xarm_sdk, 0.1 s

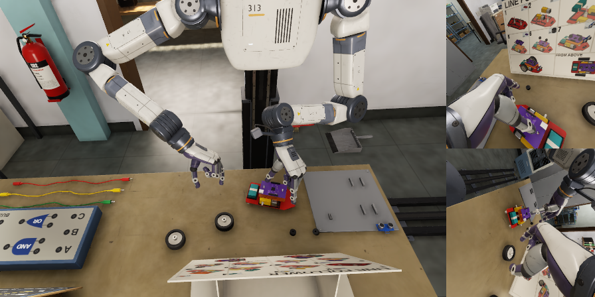R 400 -200 108, 48 4 -88, -16 99 -5, 39, tips 15 10 124, 15 84 126, 6 44 74, -10 40 66, -21 39 59. L 428 18 97, 21 -25 -94, -78 -63 0, 64, tips 15 8 124, 15 -100 126, 6 -43 74, -10 -40 66, -21 -39 60. Base. Camera 932 -108 771, -72 -5 -70, -1 100 -7
right.set_servo_cartesian([400.4, -199.9, 107.6, -177.0, 28.5, -169.3])
right.set_gripper_position(343)
right.move_thumb(14.6, 10.0, 124.2)
right.move_index(14.7, 83.9, 125.7)
right.move_middle(6.1, 43.7, 74.1)
right.move_ring(-9.9, 40.2, 66.2)
right.move_little(-21.1, 39.0, 59.3)
left.set_servo_cartesian([427.7, 17.7, 96.5, -179.9, -19.2, -50.9])
left.set_gripper_position(570)
left.move_thumb(14.8, 7.7, 124.3)
left.move_index(15.2, -99.9, 125.6)
left.move_middle(6.2, -43.5, 74.2)
left.move_ring(-9.9, -40.2, 65.9)
left.move_little(-21.5, -38.9, 59.5)
base.move(0.0, 0.0, 0.0)

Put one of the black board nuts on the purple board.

right.set_servo_cartesian([400.2, -199.9, 107.2, -177.0, 28.4, -169.3])
right.set_gripper_position(344)
right.move_thumb(14.6, 10.1, 124.2)
right.move_index(14.7, 84.5, 125.7)
right.move_middle(6.1, 43.8, 74.6)
right.move_ring(-10.0, 40.4, 65.6)
right.move_little(-21.6, 38.9, 58.7)
left.set_servo_cartesian([451.8, 26.5, 97.7, -180.5, -14.9, -66.7])
left.set_gripper_position(566)
left.move_thumb(14.9, 7.0, 124.5)
left.move_index(15.2, -100.9, 125.4)
left.move_middle(6.2, -43.4, 74.4)
left.move_ring(-10.0, -40.3, 65.6)
left.move_little(-21.3, -38.9, 59.5)
base.move(0.0, 0.1, 0.0)
